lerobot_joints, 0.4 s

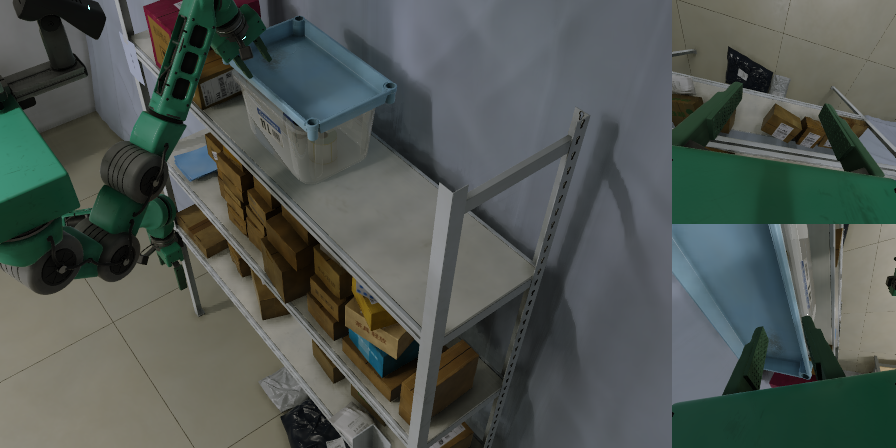R joints -19 50 71 19 63 -157 -6, 585 -57 1672, 41 5 -91, -91 1 -41, 45. L joints -26 -22 22 91 36 -110 62, 320 82 1028, 0 0 -100, 0 100 0, 104. Torso joints 633. Base. Camera -66 -1250 2576, 40 56 -72, 80 -59 -1
{"right_j1.pos": -18.9, "right_j2.pos": 50.3, "right_j3.pos": 71.0, "right_j4.pos": 18.7, "right_j5.pos": 62.6, "right_j6.pos": -157.1, "right_j7.pos": -6.5, "right_grip.pos": 43, "left_j1.pos": -25.9, "left_j2.pos": -21.7, "left_j3.pos": 21.5, "left_j4.pos": 90.8, "left_j5.pos": 35.6, "left_j6.pos": -110.3, "left_j7.pos": 61.5, "left_grip.pos": 100, "t1.pos": 632.9, "forward.pos": 0.0, "left.pos": 0.0, "turn_left.pos": 0.0}

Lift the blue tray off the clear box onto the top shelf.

{"right_j1.pos": -18.3, "right_j2.pos": 56.1, "right_j3.pos": 67.2, "right_j4.pos": 13.8, "right_j5.pos": 61.4, "right_j6.pos": -154.5, "right_j7.pos": -9.5, "right_grip.pos": 43, "left_j1.pos": -25.8, "left_j2.pos": -20.8, "left_j3.pos": 19.9, "left_j4.pos": 92.0, "left_j5.pos": 36.1, "left_j6.pos": -111.0, "left_j7.pos": 61.8, "left_grip.pos": 100, "t1.pos": 631.2, "forward.pos": 0.0, "left.pos": -0.1, "turn_left.pos": 0.0}
